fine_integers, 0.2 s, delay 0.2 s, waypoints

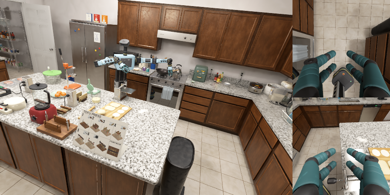R 542 -130 358, 62 53 -58, 65 -76 1, 25, tips 18 -21 131, 19 21 131, -19 20 131, -19 -20 131. L 536 602 283, 18 19 -97, 71 -70 -1, 25, tips 19 20 131, 19 -21 131, -19 -20 131, -19 20 131. Base. Camera 2447 -870 964, -79 45 -43, 44 89 12
54164,-12969,35775,-23852,-8851,-12369,2524,1843,-2062,13148,1857,2082,13129,-1857,2024,13140,-1857,-2031,13127,53552,60244,28313,-27814,-11591,-3652,2459,1861,2020,13139,1857,-2060,13090,-1857,-2028,13147,-1857,2018,13080,0,0,0

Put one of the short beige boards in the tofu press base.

54206,-12887,35763,-23863,-8862,-12363,2458,1843,-2068,13145,1857,2017,13164,-1857,2034,13135,-1857,-1955,13116,53591,60318,28252,-27753,-11714,-3659,2439,1861,2026,13136,1857,-2055,13172,-1857,-2035,13142,-1857,1870,13070,-997,-3381,337
